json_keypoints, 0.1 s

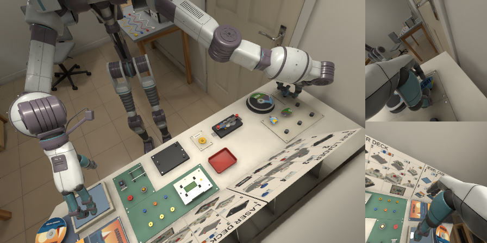R 798 -92 292, 0 0 -100, 100 0 0, 119, tips 21 -14 152, 30 130 154, 6 130 155. L 411 837 30, -2 0 -100, 91 41 -2, 16, tips 24 -33 133, 25 -84 135, 8 -55 84. Base. Camera 1064 196 849, -61 5 -79, 21 97 -11
{"right": {"points": [798.1, -91.7, 412.2, 728.6, -91.7, 292.3, 867.6, -91.7, 292.2], "thumb": [21.3, -13.5, 151.9], "index": [29.9, 129.6, 153.6], "middle": [5.7, 130.3, 154.5]}, "left": {"points": [413.7, 837.7, 149.9, 427.9, 844.8, 29.6, 394.9, 829.7, 30.3], "thumb": [24.2, -32.7, 132.8], "index": [25.5, -83.8, 135.2], "middle": [8.4, -55.0, 84.1]}, "base": [0.0, 0.0, 0.000]}

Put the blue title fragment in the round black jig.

{"right": {"points": [798.2, -91.9, 412.3, 728.7, -91.9, 292.3, 867.7, -91.9, 292.3]}, "left": {"points": [415.2, 834.0, 159.9, 427.6, 840.3, 39.6, 397.4, 829.0, 40.2], "thumb": [24.2, -34.7, 131.9], "index": [25.5, -80.8, 134.2], "middle": [8.4, -55.0, 84.0]}}
